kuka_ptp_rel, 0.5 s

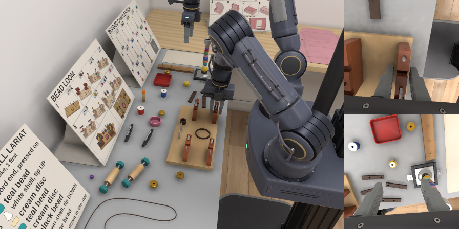R joints 6 20 -15 84 -15 71 -9, 462 -401 231, 1 0 -100, -11 -99 0, 60. L joints -34 59 24 102 -46 49 -1, 301 -132 55, 0 0 -100, -100 1 0, 24. Torso joints 511. Base. Camera 324 891 813, 11 -78 -62, -98 -18 4

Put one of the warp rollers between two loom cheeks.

R: PTP_REL {A1 -0.04, A2 -0.02, A3 0.00, A4 0.03, A5 -0.03, A6 0.00, A7 0.05}
L: PTP_REL {A1 1.88, A2 -6.43, A3 3.58, A4 -0.67, A5 4.57, A6 6.61, A7 -4.30}
